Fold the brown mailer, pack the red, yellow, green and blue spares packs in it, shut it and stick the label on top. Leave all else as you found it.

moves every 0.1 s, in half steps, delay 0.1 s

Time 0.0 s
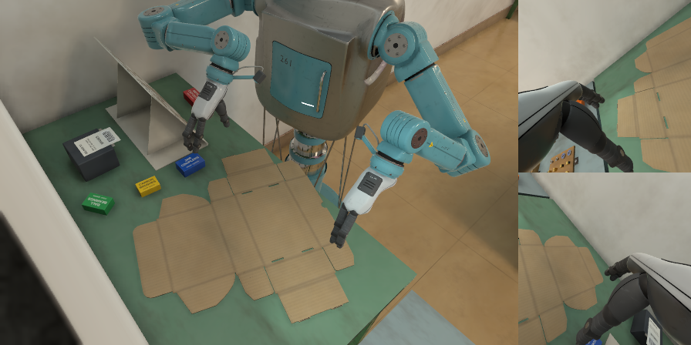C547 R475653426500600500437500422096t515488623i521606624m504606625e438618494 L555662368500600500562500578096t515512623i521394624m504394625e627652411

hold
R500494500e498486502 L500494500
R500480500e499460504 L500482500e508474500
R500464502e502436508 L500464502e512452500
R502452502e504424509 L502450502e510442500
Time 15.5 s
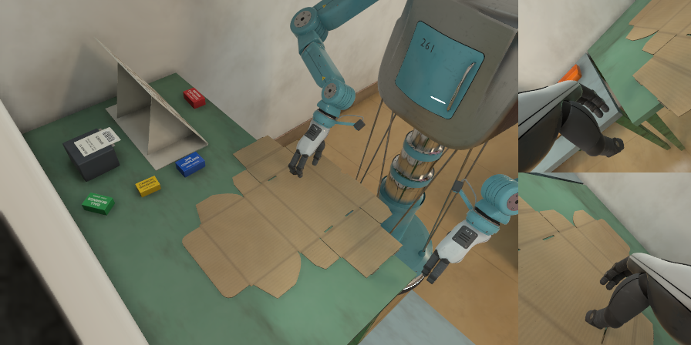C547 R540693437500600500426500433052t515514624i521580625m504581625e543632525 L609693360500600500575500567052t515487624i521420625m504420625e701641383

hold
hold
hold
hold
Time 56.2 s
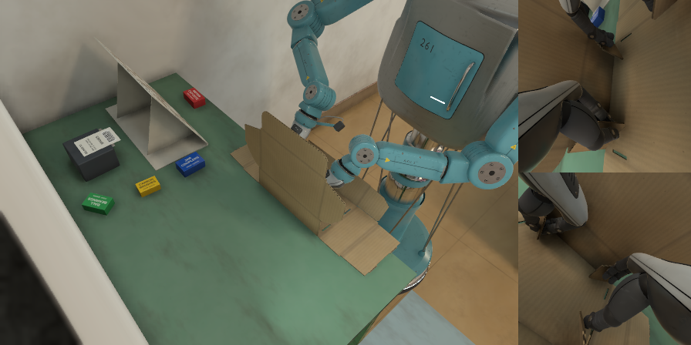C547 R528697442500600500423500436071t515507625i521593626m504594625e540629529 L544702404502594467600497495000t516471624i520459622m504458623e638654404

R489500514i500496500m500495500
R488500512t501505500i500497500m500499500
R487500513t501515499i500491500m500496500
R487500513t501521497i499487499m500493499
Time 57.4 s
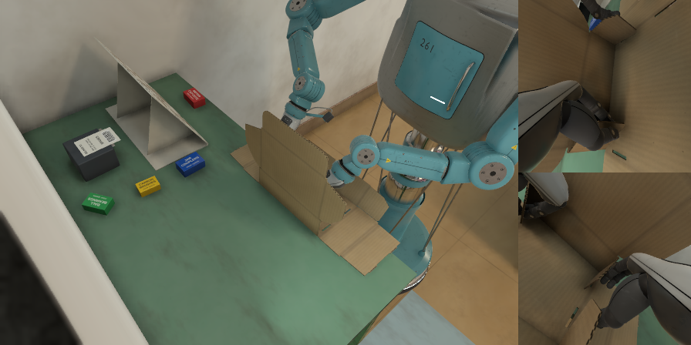C547 R522697451500600500424500435054t515514624i521582625m504584625e540626537 L544703404499594466600499494000t516471624i520459622m504458623e639654404

Rt500498500m500501501
Rt500498500
R496500502i500501500e496492500
R485498521
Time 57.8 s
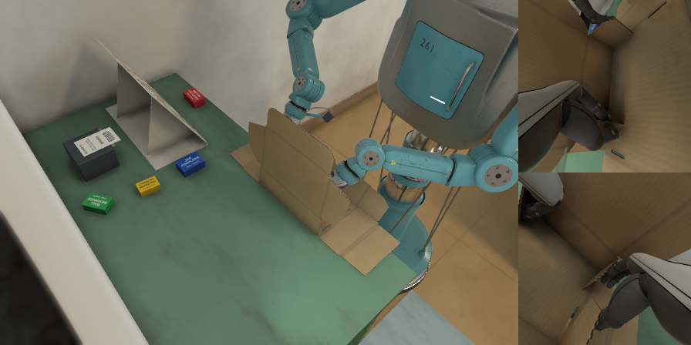C547 R522697451500600500424500435059t515511625i521584625m504585625e540626537 L545703404494593465599502490000t516471623i520459622m504458623e642655403

R474496540497500501500t500499500
R480496553490496508500t500498500i500501500m500501500 L502514501
R498498555481490517500
R516500547475486522500
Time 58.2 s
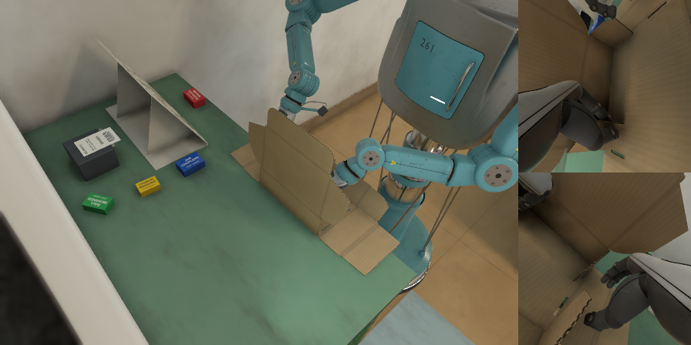C547 R518696458497600497424496435060t515509625i521585626m504585626e540624544 L544703404494593465599502490000t516471623i520460622m504458623e642655403

R526500539471486525500
R531500534471484525500
R531500534470484527500
R529502533470484527500e551514556
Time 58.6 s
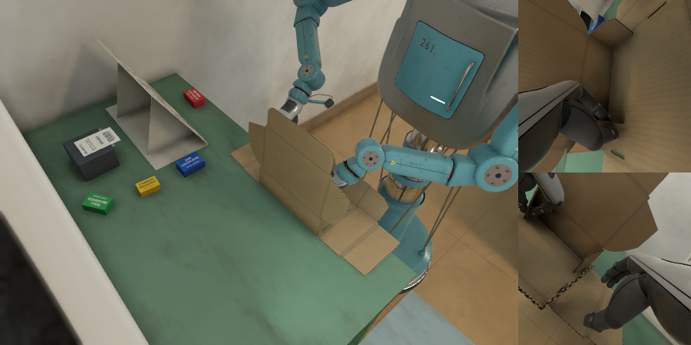C547 R523696466481596477435471430062t515508625i521585625m504586626e548626560 L544703404494593465599502490000t516471623i520460622m504458623e642655403

R529504533471486525500e549514547
R525502529476486521500
R519504523481490517500
R510502511488494509500
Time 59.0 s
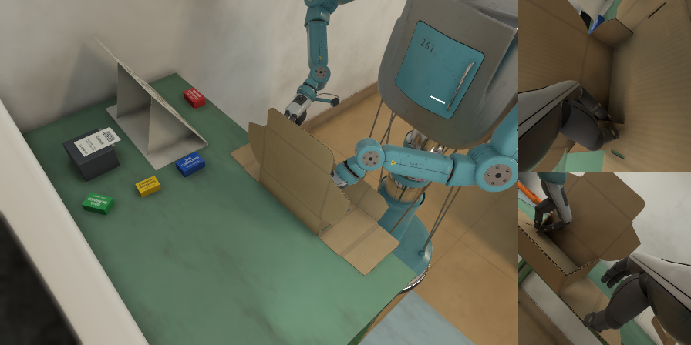C547 R529695472469585457450447432062t515508625i521585625m504586626e558628571 L544703404494593465600502490000t516471623i520460622m504458623e642655403

R503502502
hold
hold
hold
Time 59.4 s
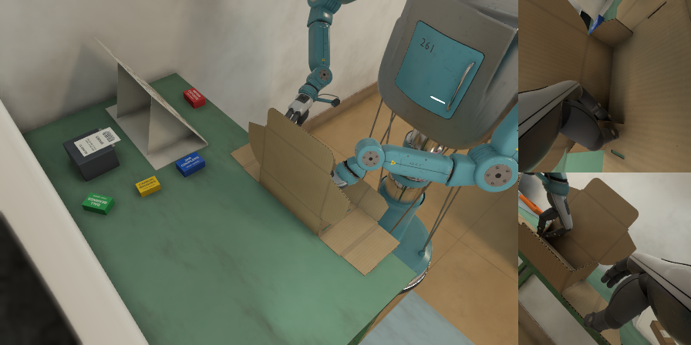C547 R530695474467581452454441434062t515508625i521585625m504586626e560629572 L544703404494593465600502490000t516471623i520460622m504458623e642655403

R493522496492500505500
R488544493487500511500
R482550487484500511500
R476540481486500508500
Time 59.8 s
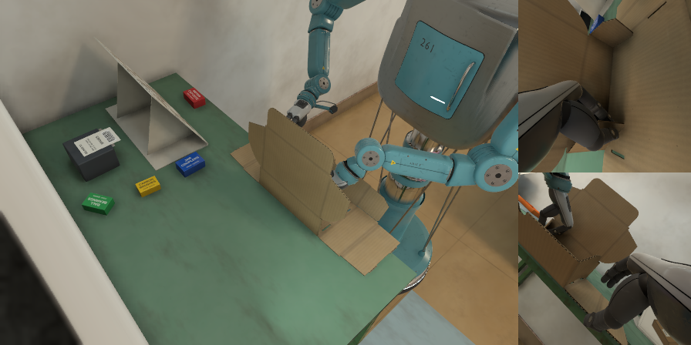C547 R528701472463576447457435437062t515508625i521585625m504586626e562633569 L544703404494593465600502490000t516471623i520460622m504458623e642655403

R470518473492500505500
R468494472498498503500
R480470479500492500500
R494456490500486500500 Lt508474490m501503498
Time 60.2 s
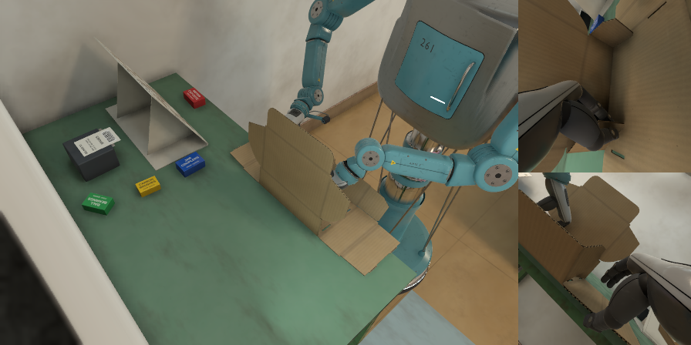C547 R522703467461572442460430440063t515507625i521585625m504586626e561639562 L544703404494593465600502490000t516471623i520460622m504458623e642655403

R506450490500482500500
R514450485500482500500
R518456478500482500500t501503500
R522462474500482500500t501504500
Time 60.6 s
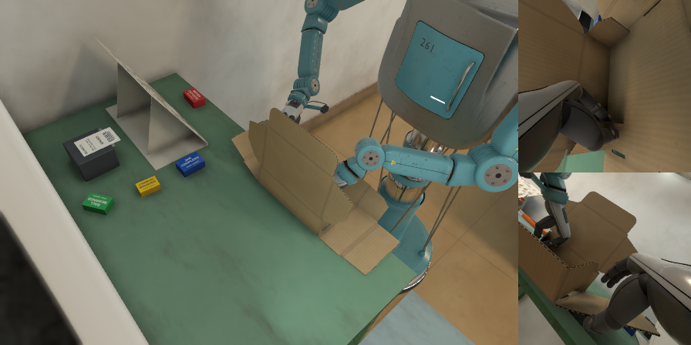C547 R524693464468572438468431436065t514505624i521585625m504586626e557633566 L544703404494593465600502490000t516471623i520460622m504458623e642655403

R524470470498484499500t502505500
R521478473498488499500t502506500
R503496495501500498500
R483516520501512498500t502506500
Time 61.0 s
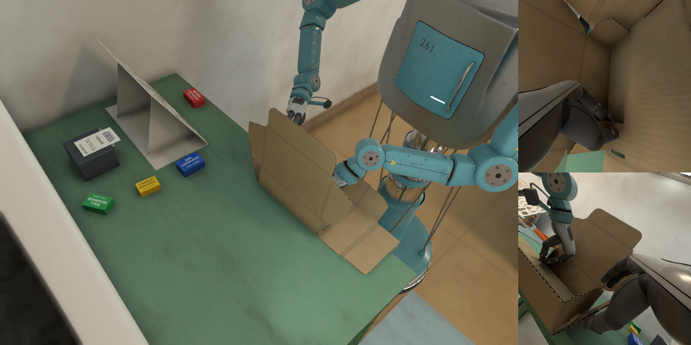C547 R529687459474572435474430433064t514507624i521585625m504586626e555630566 L544703404494593465600502490000t516471623i520460622m504458623e642655403

R480526534504522498500t502505500
R482526538508526495500
R491522539514526492500t502501500
R493512540518524490500
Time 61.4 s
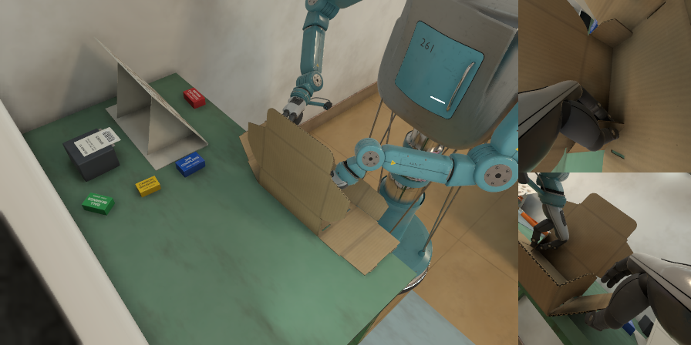C547 R525692466467575442462434435059t515511624i521585625m504586626e558631568 L544703404494593465600502490000t516471623i520460622m504458623e642655403

R482488545520520482500t501499500
R470466552525518473500t499497500
R462452557528518468500
R461458558529516463500
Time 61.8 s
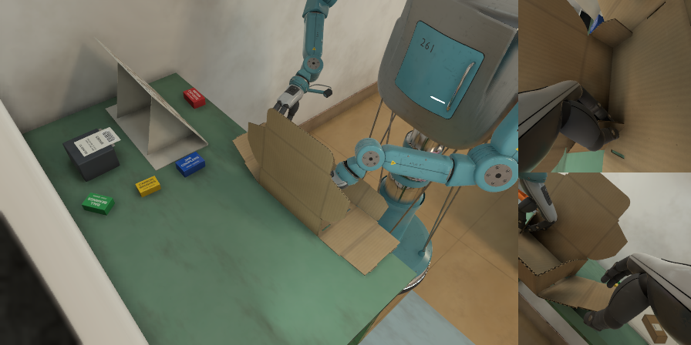C547 R521688477472587460444452433061t516510624i521585625m504586626e557624574 L544703404494593465600502490000t516471623i520460622m504458623e642655403

R456480562528514465500
R452502562524510468500
R456518551518506473500
R467522536510502483500
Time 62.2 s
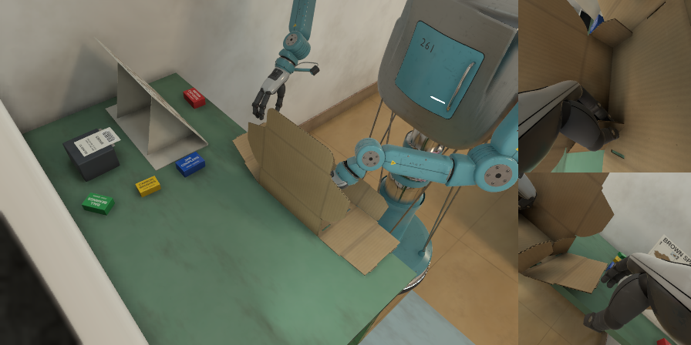C547 R513686491491597479430479432062t516509624i521585625m504586626e552608577 L544703404494593465600502490000t516471623i520460622m504458623e642655403

R483516518505502491500
hold
R498502499
Lm501502499
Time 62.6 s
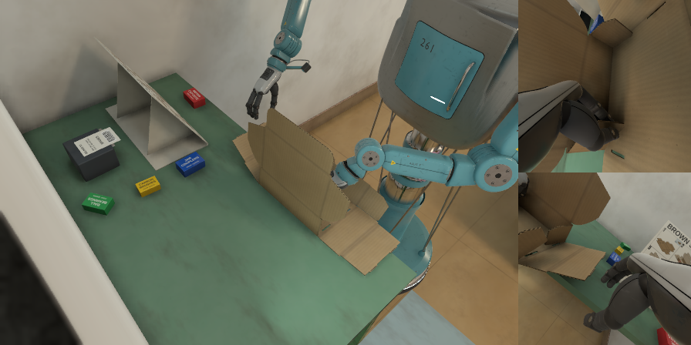C547 R510688494497598482428485432062t516509624i521585625m504586626e550606577 L544703404494593465600502490000t516471623i520460622m504458623e642655403

hold
R510508499t500494500i500505500m500505500
R529520498500498500500t500490500i500509500m500509500 Lm500501500
R544524493495500501500i500508500
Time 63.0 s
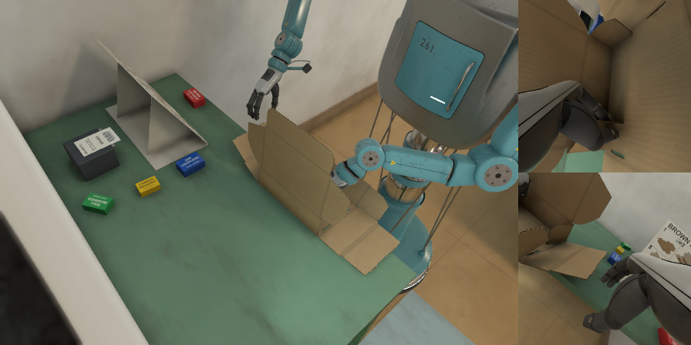C547 R511689494497598482428485432068t515506624i521588626m504589626e550606577 L544703404494593465600502490000t516471623i520459622m505458623e642655403

R549518485486506504500
R550504471477510507500e521530508
R551488456471510511500
R552474443470510515500
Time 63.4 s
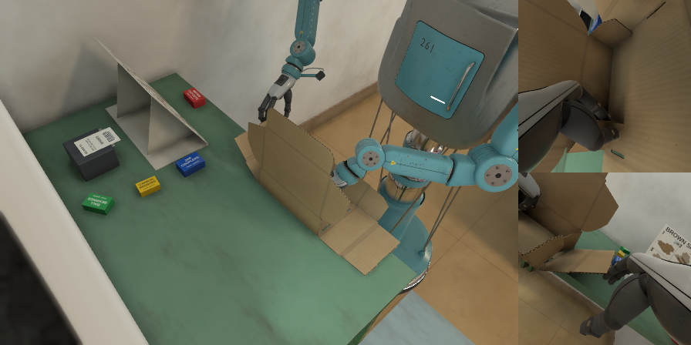C547 R521691490491595471426474438081t515499624i520595625m504594626e554611578 L544703404495593465600502490000t516471623i520459622m504457624e642655403

R556472436476508516500i502500500
R555474435480506518500
R555486435481506521500i501500500
R552498435481508524500i501499500e528580461
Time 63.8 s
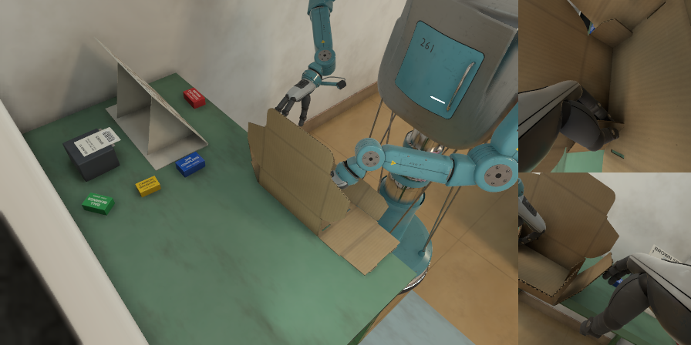C547 R532685476478587456427455448081t515499624i521595625m504595626e558621577 L544703404495593465600502490000t516471623i520459622m504457624e642655403

R550508439484512523500
R543514447485514521500
R536518454486514520500
R525516469491508516500
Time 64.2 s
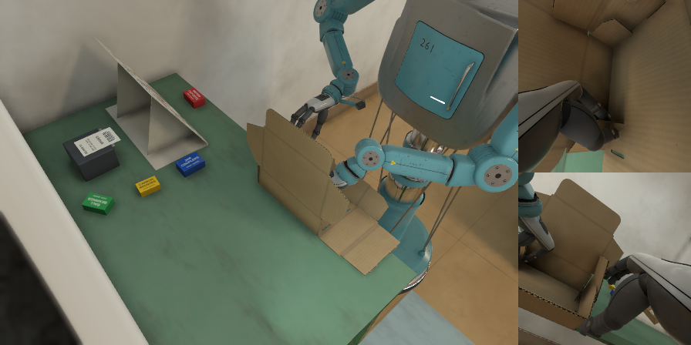C547 R541686464460576449432438462081t515499624i521595625m504595626e566639567 L544703404495593465600502490000t516471623i520459622m504457624e642655403

R513508482496502507500
hold
hold
hold
R491500488506492497500t500506500i501494500m500496499 L502518501
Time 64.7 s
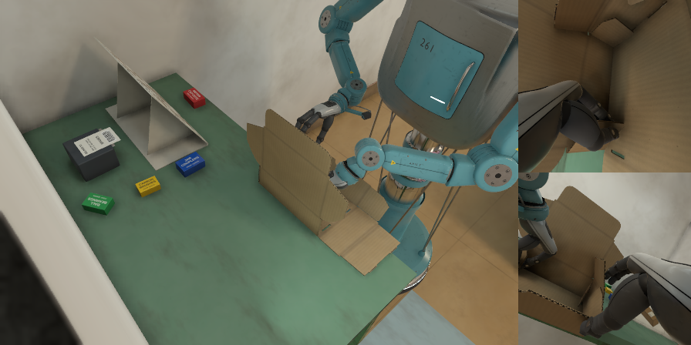C547 R543687461454572447434433466081t515499624i520595625m504595626e571645563 L544703404495593465600502490000t516471623i520459622m504457624e642655403

R481498477510486494500 L502520501t508474491m500503499
R481498470513484494500t500503500i501494500m500495500
R485502466514482492500t500499500i501495500m500495500 L504520500501500498500
R488506465516484489500t500506501i501495501m500498501 L504520500
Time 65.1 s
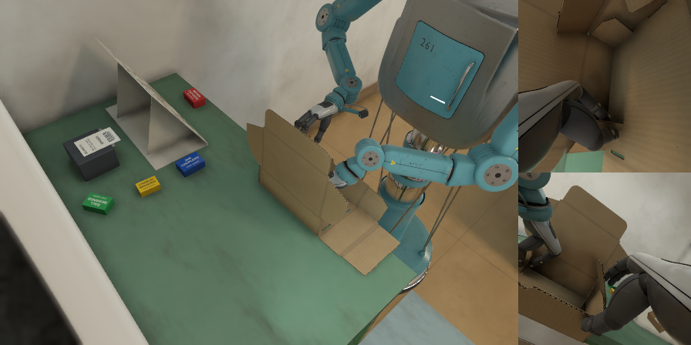C547 R541687458460576448435437458073t515503624i520590625m504590625e567643561 L544703404494593465600503490000t516471623i520460622m504458624e641655403

R489506468521486484500t500510501i501495501m500499500
R489508471524486484500 Lt508473490i497519488m501503498
R492508474525486485500i500496500e452476472
R494508478527486486500m500499500 Lt502473490i498512493m501505496
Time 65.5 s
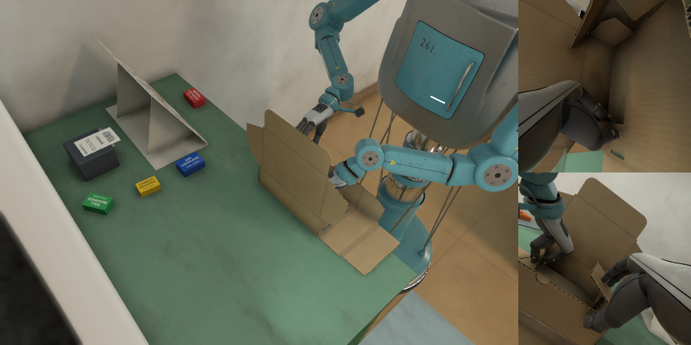C547 R540688452472585455434449445064t515508625i521586626m504588625e561641557 L544703404494593465600502490000t516471623i520460622m504458624e641655403

R494510483529486487500t501505500i500497500
R496512486529488487500i501497500m500498500
R495512488527488486500t501505499m500498500
R494514490527488486500t501506499i500497500m500497500
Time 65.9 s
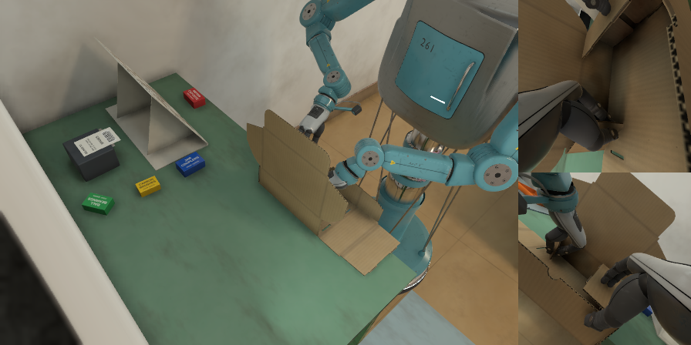C547 R540690449483594470436466431060t514509625i521582625m504587625e552637551 L544703404495593465600502490000t515471623i520459622m504458623e641655403

R492516493528490484500t501507499i500496500m500496500
R493516496528492484500t501507500i500495500m500495501
R493516496528492484500t501505500i500497500
R492516498526492487500t500503500i500499500
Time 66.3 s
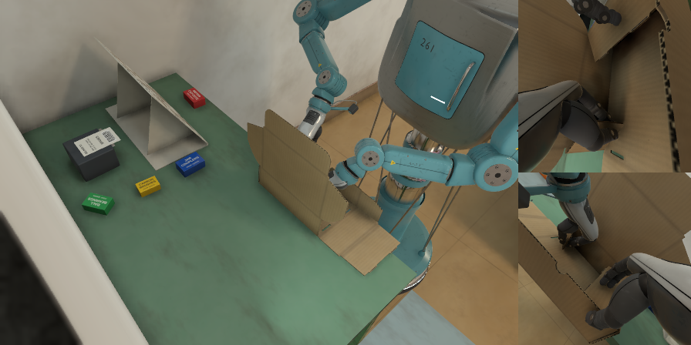C547 R540692448494599487439486422053t515513624i521578625m504585625e546633544 L544703404494593465600502490000t515471623i520459622m504458623e641655403

R493514500522492490500t500501500i500502500m500499500
R495514509511486497500
R499512518500478504500t499500500i500502500 Lt505474491i498514492
R503514527492470509500
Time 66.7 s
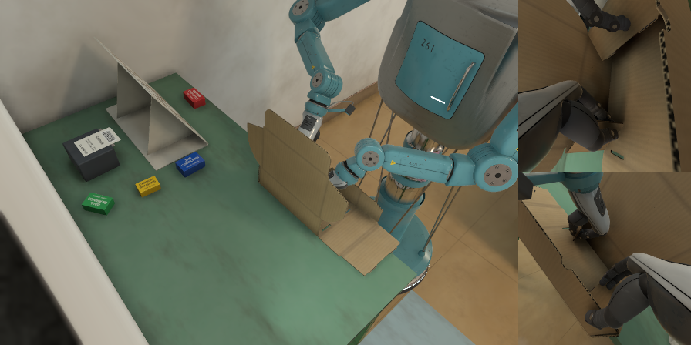C547 R540694448499600501444500417052t516513624i521578625m504582625e542630539 L544703404494593465600502490000t515471623i520459622m504458623e641655403

R504514533490464513500i500501500
R502512532489462514500m500497500e500478544
R498510527492460514500t500497500i500504500m500499500
R489508519495458513500t500495500i500506500m500501500
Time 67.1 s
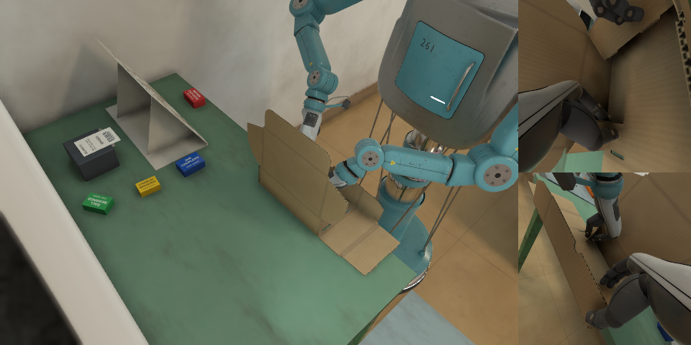C547 R541696453490599493467490406054t515513624i521579625m504585625e543627548 L544703404494593465600502490000t515471623i520459622m504458623e641655403

R484508516496458511500
R479504511496458514500m499500500
R477504507496458514500
R476502502495460516500
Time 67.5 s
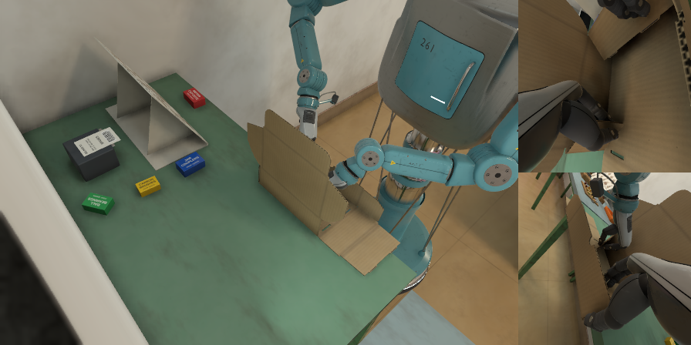C547 R539697456484597485499484401062t515509624i521585625m505586625e540621551 L544703404494593465600502490000t515471623i520459622m504458623e641655403

R473502498494462518500
R469502493495462520500
R463500485495464520500
R455498471496470519500m500498500 Li498515491
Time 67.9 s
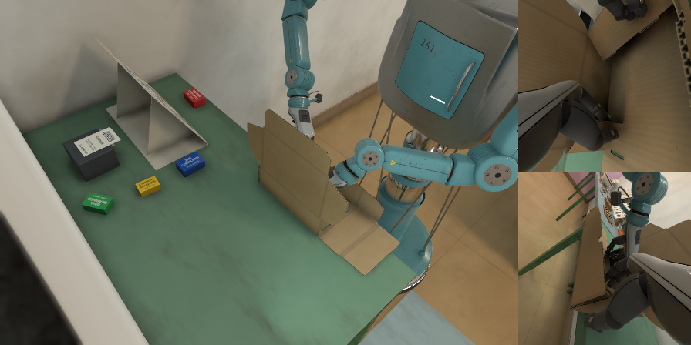C547 R534697455477594475530482406062t515509624i521585625m504587625e535613546 L544703404494593465600502490000t515471623i520459622m504458623e641655403

R446496459495474520500
R442496452497476521500m500499500
R444496453497476521500
R449496456496480519500m500501500
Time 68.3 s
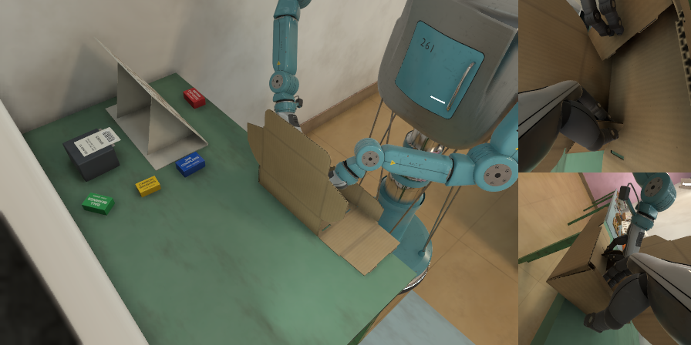C547 R524696447469589466551485415062t515508624i521586625m504585625e531607534 L544703404494593465600502490000t515471623i520459622m504458623e641655403

R458496466496484514500i500498500
R474498480498490508500
hold
hold
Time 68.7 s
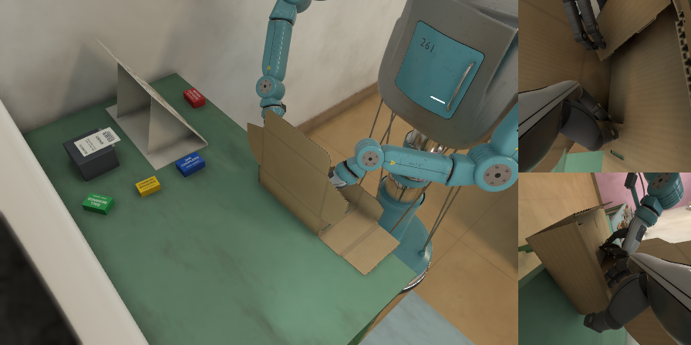C547 R515695440465585460562489422063t515508624i521586625m504586625e530606524 L544703404494593465600502490000t515471623i520459622m504458623e641655403

hold
R502510497509502505500t500505500i500499500m500495500 L503510499
R505516496517502510500 L503500499
R503516499520502514500t500505500m500495500 L503500499
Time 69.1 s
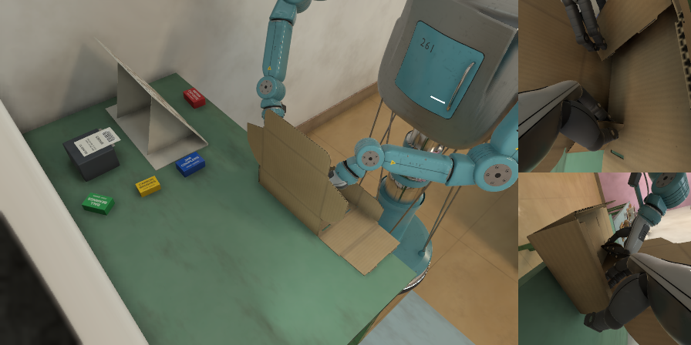C547 R515696439462585463562494422059t515511624i521586625m504583625e530605523 L545703404495593465600502490000t515471623i520459622m504457623e641655403

R497516505520502514500t500504500m500495500
R493516512518500513500t500504500m500495500 L500500500
R490516513516500512500t500504500m501500500
R493510508511500509500t500504500m501501500 Lt505475490i498516490
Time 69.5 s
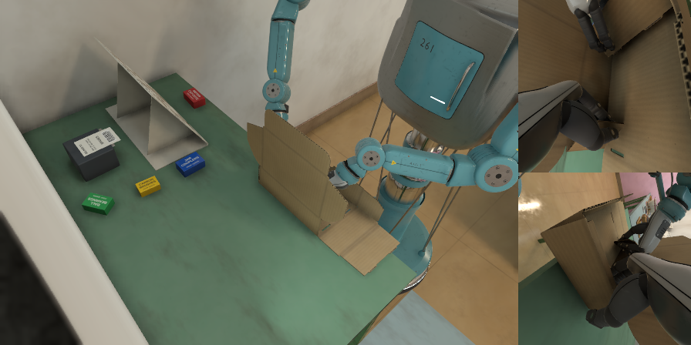C547 R514699441454585474562510422051t515516624i521585625m504579625e530601517 L545703404495594465600502490000t515470623i520459622m503457623e642655403

Rt500503500
Rt500503500
Rt500503500
Rt500503500
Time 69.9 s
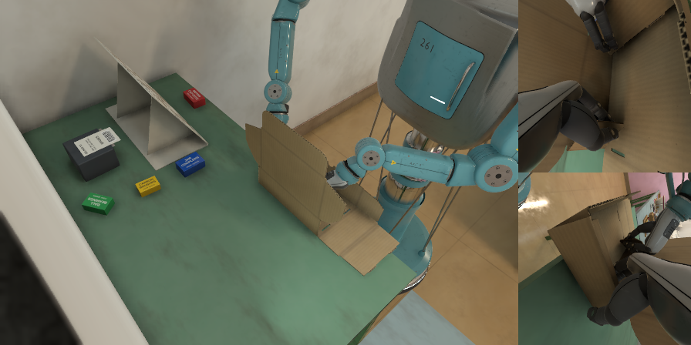C547 R514700442452585477561514422049t515519624i521586625m504580625e530600515 L545703404495594465600502490000t516470623i520459622m503457624e642655403

Rt500503500
Rt500503500
Rt500503500
Rt500503500
Rt500503500
Rt500503500
Rt500503500
Rt499503500
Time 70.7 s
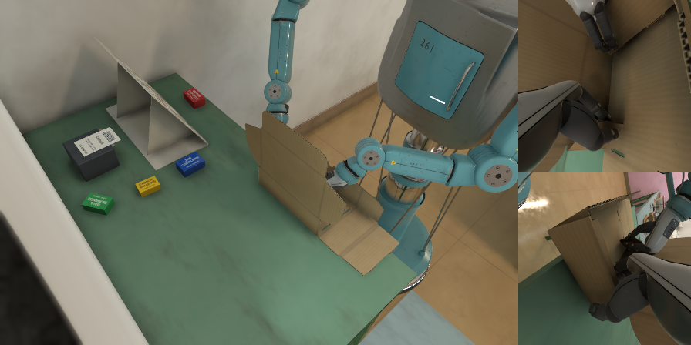C547 R514700442452585477561514422042t516526624i521586625m504580625e530600515 L545703404495594465600502490000t515470623i520459622m503457624e642655403

Rt499503500
Rt500503500
Rt500503500
Rt500503500
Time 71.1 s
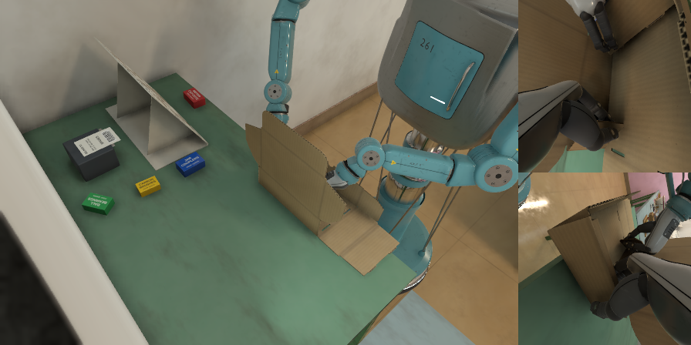C547 R514700442452585477561514422038t515530624i521586625m504580625e530600515 L545703404495594465600502490000t515470623i520459622m503457624e642655403

hold
Rt500502500
Rt500503500
hold
Rt500503500
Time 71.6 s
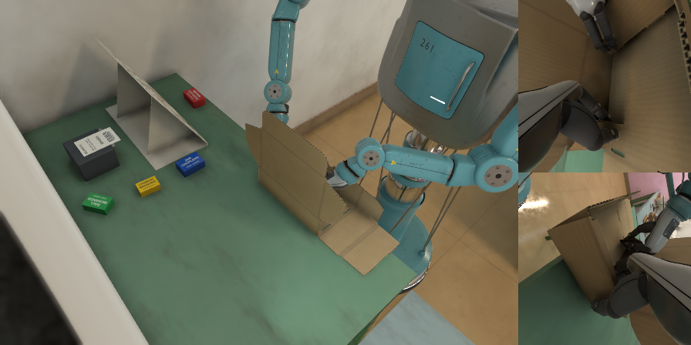C547 R514700442452585477561514422035t515533624i521586625m504580625e530600515 L545703404495594465600502490000t515470623i520459622m503457624e642655403

Rt500503500
Lt505475491i498517490
Rt500503500
Rt500503500
Rt500499499i500499500
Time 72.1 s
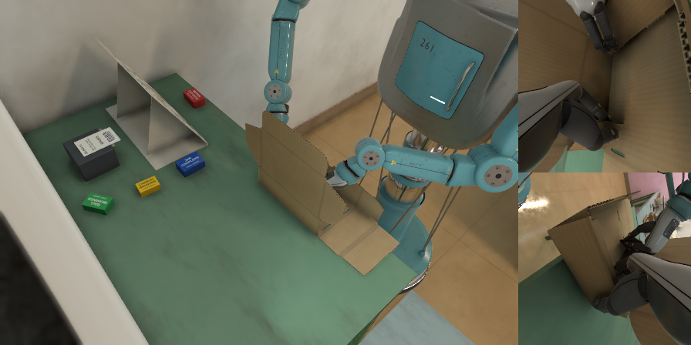C547 R514700442452585477561514422031t515537625i521586625m504580625e530600515 L545703404495594465600502490000t515470623i520459622m503457624e642655403

Rt501510496i500491500m500495499
Rt502521491i499483499m500492498
R500502500t503526488i499480498m500490498
R501500498
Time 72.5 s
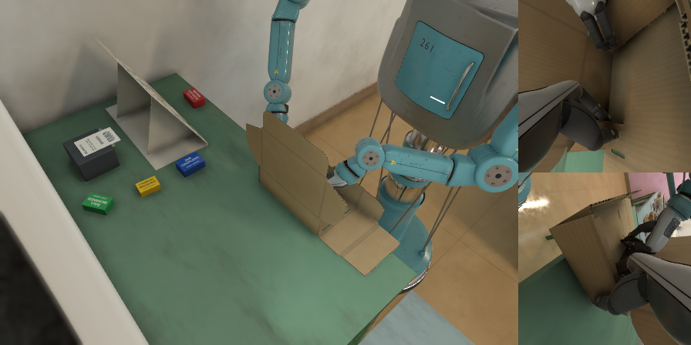C547 R513700442452585477561514422021t516541623i521579625m504576624e530600515 L545703404495594465600502490000t515470623i520459622m503457623e642655403

Rt502519491i500488497m500493499
Ri500489497
Ri500489497m500494499
Rt501518491i500488497m500494498
Rm500493498
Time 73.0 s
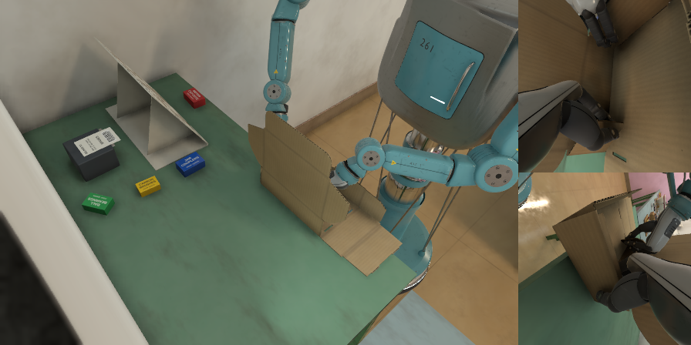C547 R513700442452585478561514422008t516549621i521572624m504571624e530600515 L545703404495594465600502491000t516471623i520459622m504458623e642655403

hold
Rt501518491 Li498518489
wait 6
Rt501517492i499488497m500493498
hold
Lm501504498
Rt501518492i500488497m500492498
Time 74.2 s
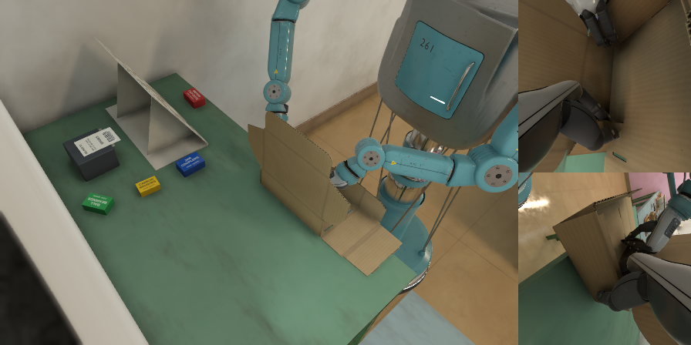C547 R513700442452585478561515422006t516549622i520571624m504570624e530600515 L545703403495594465600502491000t516471623i520459622m504458623e642655403

hold
Rt501519491i500487497m500491497
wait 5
R502500497489500496500t501513494i500491498m501493497
R500500500477500491500t500509497i500494499m501494498
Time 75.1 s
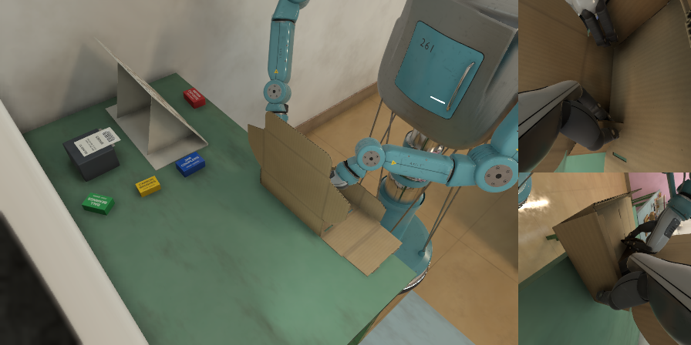C547 R513700442452585478561515422005t515549622i521570624m504569624e530600515 L545703403495593465600502491000t516471623i520459622m504458623e642655403

R500500504469498489500t500507497i500497499m500495498
R496500507469498489500t500506498i500498500m500496499
R493500508469500489500t501506498i500500499 Lt503474491i497519488
R494502506470502492500m500496499
